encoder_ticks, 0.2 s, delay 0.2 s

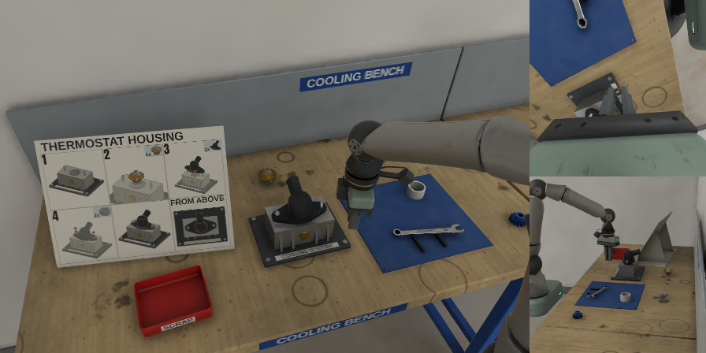R joints 9 5 29 114 -3 61 -49, 423 124 966, 0 0 -100, -94 35 0, 12. Torso joints 402. Camera -142 477 1657, 73 -19 -66, -26 -96 -1
2152,2107,2376,3345,2014,2747,1496,12,402

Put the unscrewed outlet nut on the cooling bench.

2130,2098,2343,3448,2021,2653,2000,0,402
